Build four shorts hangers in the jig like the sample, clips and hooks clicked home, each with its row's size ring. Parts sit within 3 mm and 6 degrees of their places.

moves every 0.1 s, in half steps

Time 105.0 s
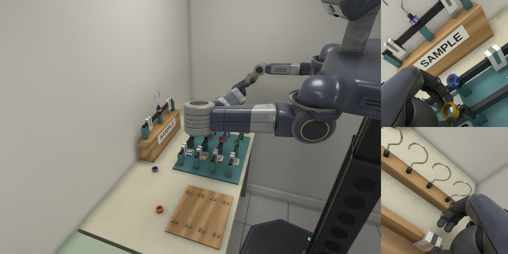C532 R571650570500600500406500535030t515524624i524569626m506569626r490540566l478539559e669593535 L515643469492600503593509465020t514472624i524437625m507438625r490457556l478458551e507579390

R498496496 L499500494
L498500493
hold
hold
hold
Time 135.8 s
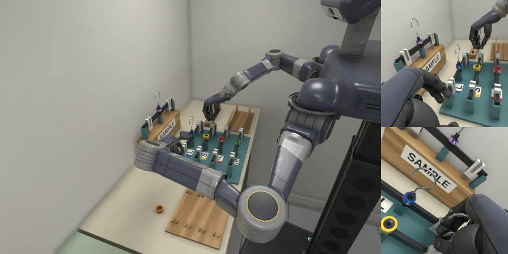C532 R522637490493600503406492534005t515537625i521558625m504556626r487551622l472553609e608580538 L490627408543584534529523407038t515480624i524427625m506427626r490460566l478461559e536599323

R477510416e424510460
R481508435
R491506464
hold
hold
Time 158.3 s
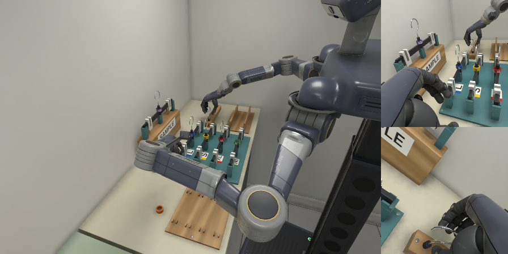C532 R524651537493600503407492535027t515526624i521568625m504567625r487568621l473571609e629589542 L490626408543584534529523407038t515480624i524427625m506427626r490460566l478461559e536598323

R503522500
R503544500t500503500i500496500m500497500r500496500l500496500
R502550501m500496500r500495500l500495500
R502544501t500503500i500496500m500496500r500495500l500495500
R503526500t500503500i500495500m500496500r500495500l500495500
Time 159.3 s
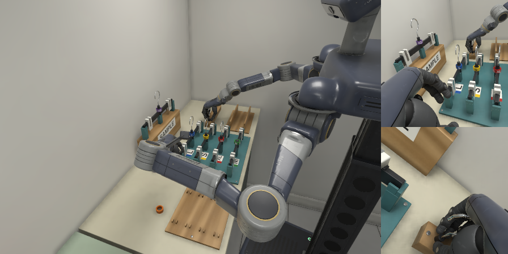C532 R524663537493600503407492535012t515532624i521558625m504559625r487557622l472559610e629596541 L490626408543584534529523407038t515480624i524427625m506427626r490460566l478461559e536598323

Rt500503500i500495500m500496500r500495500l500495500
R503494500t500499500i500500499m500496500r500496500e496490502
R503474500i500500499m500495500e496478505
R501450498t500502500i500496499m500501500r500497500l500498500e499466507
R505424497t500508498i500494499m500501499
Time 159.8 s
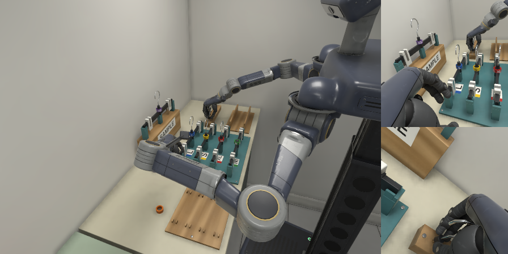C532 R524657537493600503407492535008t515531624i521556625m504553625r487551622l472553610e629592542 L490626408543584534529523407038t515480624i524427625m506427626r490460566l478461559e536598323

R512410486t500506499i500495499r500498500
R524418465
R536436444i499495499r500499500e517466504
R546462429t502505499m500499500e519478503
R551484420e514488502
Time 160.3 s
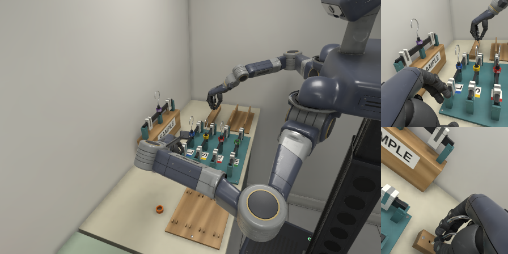C532 R531639526492600503407492535006t514533624i521555626m504555624r487549622l472551610e634582544 L490626408543584534529523407038t515480624i524427625m506427626r490460566l478461559e536598323

R553496417t502506499i500495498
R553498417t502507498i500494498
R553498417t502509498i500493498m500499500r500499500l501499500
R555500415m500498500e484504497
R553498414t502508498
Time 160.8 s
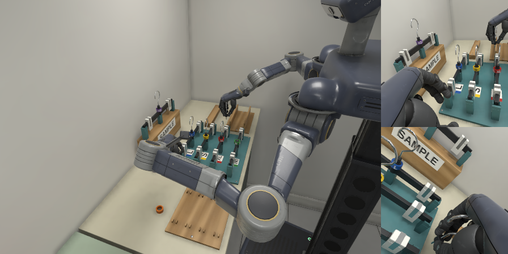C532 R546638503492600503407492535005t515534624i522554626m504554625r487548622l473551610e635584543 L490626408543584534529523407038t515480624i524427625m506427626r490460566l478461559e536599323

R552498416i499493497
R547500415
R540500411e424512489
R521500409
R501502408
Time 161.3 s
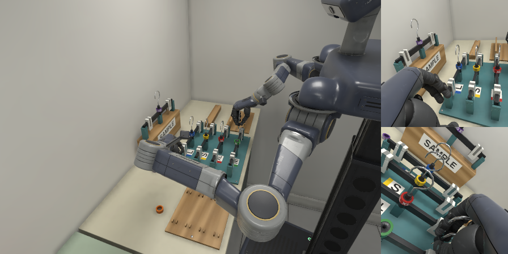C532 R556638479492600503407492535005t515534624i522554626m504553625r487548622l473550610e617588540 L490626408543584534529523407038t515480624i524427625m506427626r490460566l478461559e536598323

R488502420
R485502440e416508457
R491500467e455502476
Rt502505499i499494498m500500499
hold
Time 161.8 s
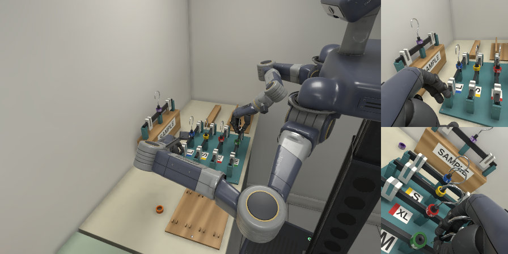C532 R553638465493600503407492535005t515534624i522554626m504553625r487548622l473550610e598591531 L490627408543584534529523407038t515480624i524427625m506427626r490460566l478461559e536598323

hold
Rm500500501
hold
hold
hold
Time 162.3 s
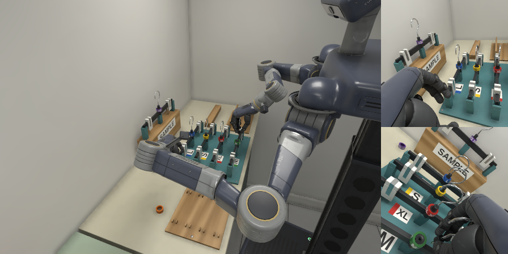C532 R553638465493600502406492535006t515533625i521554626m504554625r487548622l473550610e599591531 L490626408543584534529523407038t515480624i524427625m506427626r490460566l478461559e536598323

R499502492503506500500
R494506482504512501500
R492508475504514501500
R494510479504512501500
R497516487503506503500
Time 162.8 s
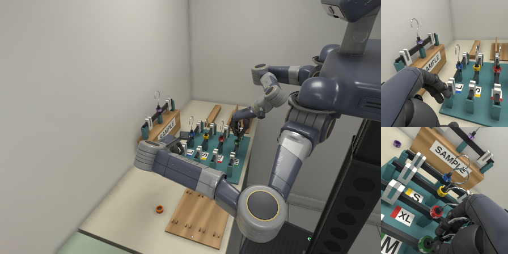C532 R551640461493600506410491543006t515533625i521554626m504554625r487548622l473550610e589594524 L490627408543584534529523407038t515480624i524427625m506427626r490460566l478461559e536598323

R503522497502502501500
R503524503
R503524503t501505499i499496499e503504503
R503516500t500502500i500499500
Rt500499500i500501500m500501500r500501500l500501500
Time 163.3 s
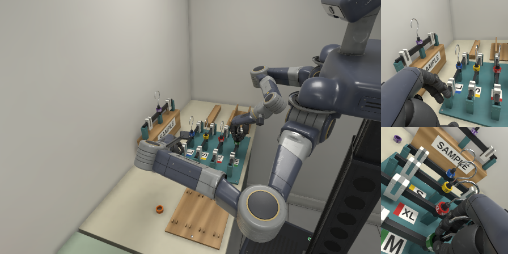C532 R551646460492599507411490544006t515533625i521555626m504554626r487548622l473550610e588596523 L490626408543584534529523407038t515480624i524427625m506427626r490460566l478461559e536598323

Rt500498500i500502500m500502500r500503500l500503500
Rt500496500i500504500m500504500r500504500l500504500
Rt500495500i500505500m500505500r500505500l500505500
Rt500491500i500513500m500513500r500515500l499518500
Rt500495500i500511500l500513500
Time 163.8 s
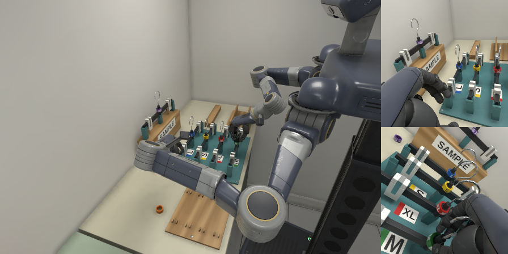C532 R551646460492599507411490544018t515527625i521561626m504560626r487555622l473558610e588596523 L490626408543584534529523407038t515480624i524427625m506427626r490460566l478461559e536598323

Ri500508499r500510499
Rt500501500i500502499r500508500l500505499
Rr500505500
hold
hold
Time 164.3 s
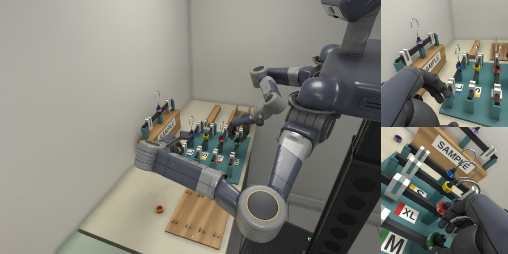C532 R551646460492599507411490544028t515525625i521568625m504569626r487569621l472570609e588596523 L490626408543584534529523407038t515480624i524427625m506427626r490460566l478461559e536598323

hold
R503498500500500503500
R506494499502494510500
R508492499503488515500
R509494502505488519500
R507496501505488519500
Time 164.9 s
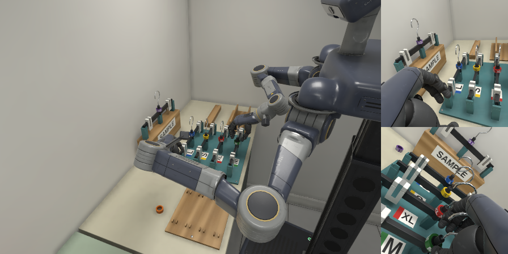C532 R552645460482598509409480537028t515525625i521568625m504569626r487569621l472570609e589595524 L490626408543584534529523407038t515480624i524427625m506427626r490460566l478461559e536598323

R506498499503492513500
hold
hold
R502510501
R503522500
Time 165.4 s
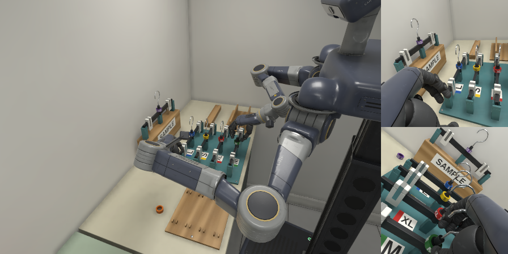C532 R552646460476597509409475534028t515525625i521568625m504569626r487569621l472570609e590595524 L490626408543584534529523407038t515480624i524427625m506427626r490460566l478461559e536598323

R504526501e500504500
R504530501
R503530503
R505524504
R505500504t500500499
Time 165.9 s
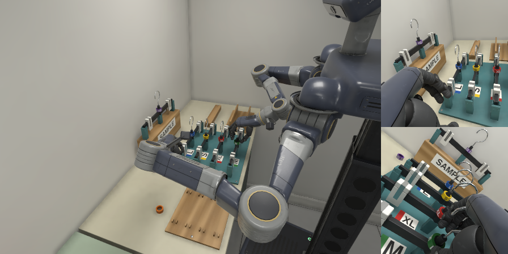C532 R552647460474596509410473534028t515525625i521568625m504569626r487569621l472570609e590595524 L490626408543584534529523407038t515480624i524427625m506427626r490460566l478461559e536598323

R503476503499500494500
R499478504494500485500e510482513
R500492503490500474500t500505500i500496500m500495500r500496500l500496500
R500506500492500478500t500504500i500495500m500494500r500495500l500495500
R501512498495500488500l500495500
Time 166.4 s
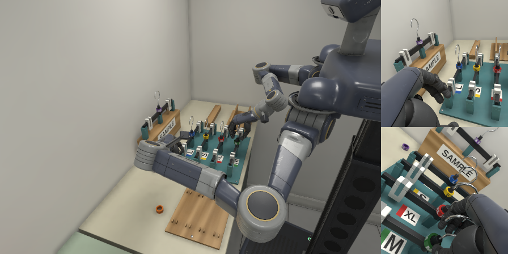C532 R552645461490599504407489535022t515528624i521565625m504565626r487566622l472568609e592593527 L490626408543584534529523407038t515480624i524427625m506427626r490460566l478461559e536598323

R501508498497500495500t500504500i500495500m500494500r500495500l501495500
R502502501i500495500m500494500r500495500l501495500
Ri500495500m500494500r500495500l500495500
Rt500504500i500495500m500494499r500495500l500496500
Rt500504500i500495500m500494499r500495500l500496500
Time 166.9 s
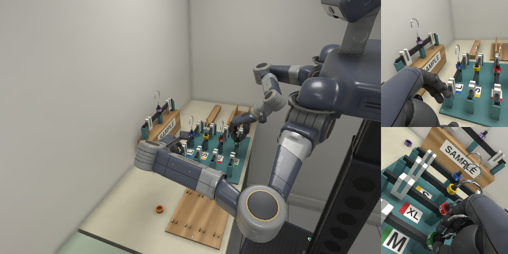C532 R552646461492600503407492535010t515532624i521558625m504557626r487559622l472560609e593594527 L490626408543584534529523407038t515480624i524427625m506427626r490460566l478461559e536598323

Rt500504500i500495500m500494500r500495500l500496500
R503496500t500501500i500497500m500498500r500494500l500495500
R503492500t500507498i499497498m500500499r500495500l500494500
Rt501514495i499494497m500499498
Rt502518493i499492496m501497497
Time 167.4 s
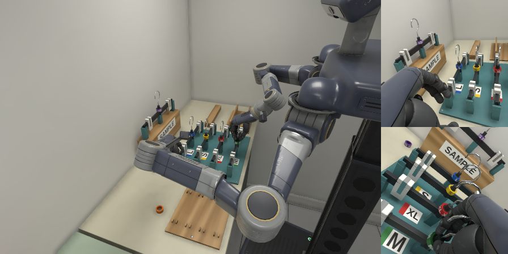C532 R552645460492600503407492535005t515535624i521556625m504554625r487551622l472553609e593593527 L490626408543584534529523407038t515480624i524427625m506427626r490460566l478461559e536598323

Rt502513495i499492497m501496498
Rt501509497r500499500l500499500
Rt501507498i500494498m500497499
R502502501t500503499i500498499m500499499
R502506501t500500499i500501500m500501500r500501500l500501500
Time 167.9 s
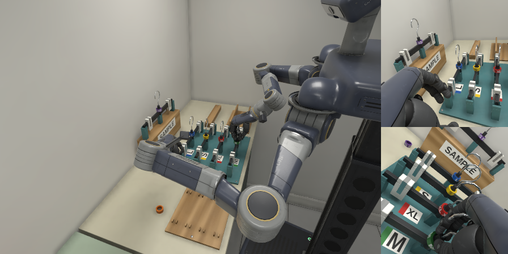C532 R551646460492600503407492535005t515535624i521557625m504555625r487550622l472551609e593593527 L490626408543584534529523407038t515480624i524427625m506427626r490460566l478461559e536598323

Rt500499500i500503500m500503500r500503500l500503500
Rt500498500i500504500m500504500r500505500l500505500
Rt500497500i500504500m500505500r500506500l500505500
R504496501t500488500i500511500m500513500r500517500l500518500
R505480504i500509500r500514500
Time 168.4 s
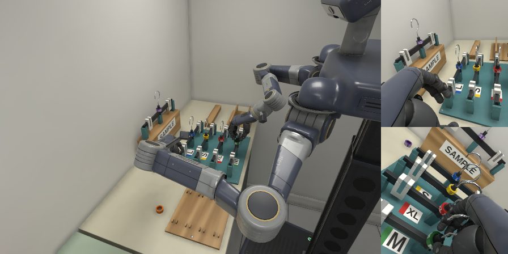C532 R552645461492600503407492535022t515528624i521565625m504564625r487562622l472564609e593594527 L490626408543584534529523407038t515480624i524427625m506427626r490460566l478461559e536598323

R507464511t500493501r500512500
R513464529e529474527
R519470547e554468542
R526470566l500501500
R529470581498500499500t500497500i500504500m500503500r500504500l500504500
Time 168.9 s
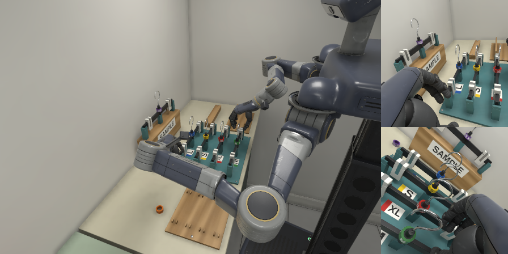C532 R556636473492600503407492535031t515523625i521570625m504570625r487570622l472572609e605587536 L490626408543583534529523407038t515480624i524427625m506427626r490460566l478461559e536598323

R521468588t500491500i500510500m500509500r500510500l501508500
R514470590498498496500m500509500l501508500e629464532
R503470591499500494500l500506500
R496470593499500494500
R494472591497500495500
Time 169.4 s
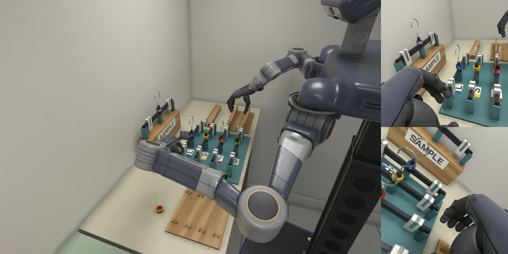C532 R557628498497600502406497535049t515515625i521579625m504579625r487580622l472581609e638580544 L490626408543584534529523407038t515480624i524427625m506427626r490460566l478461559e536599323

R494474589497500495500l500501500e571482496 Le499498502
R496476574498500496500
R498482556500500497500
R500490531
hold
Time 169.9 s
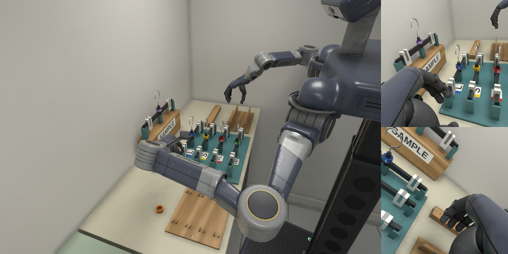C532 R556623513500600500406500535050t515514625i521579625m504579625r487580622l472582609e650577543 L490626408543584534529523407038t515480624i524427625m506427626r490460566l478461559e536599323

hold
hold
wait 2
R503500497
hold
R501500498
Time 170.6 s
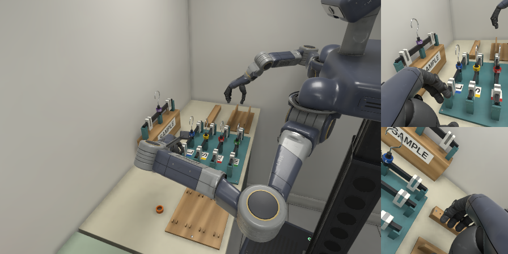C532 R556624512500600500406500535050t515514625i521579625m504579625r487580622l472582609e650577543 L490626408543584534529523407038t515480624i524427625m506427626r490460566l478461559e536598323

hold
hold
hold
hold
hold
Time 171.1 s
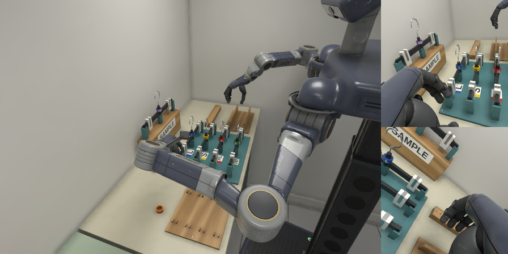C532 R556624512500600500406500535050t515514625i521579625m504579625r487580622l472582609e650577543 L490626408543584534529523407038t515480624i524427625m506427626r490460566l478461559e536598323

hold
hold
hold
hold
hold
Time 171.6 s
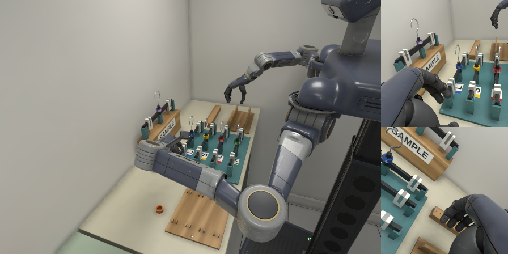C532 R556624512500600500406500535050t515514625i521579625m504579625r487580622l472582609e650577543 L490626408543584534529523407038t515480624i524427625m506427626r490460566l478461559e536598323

done
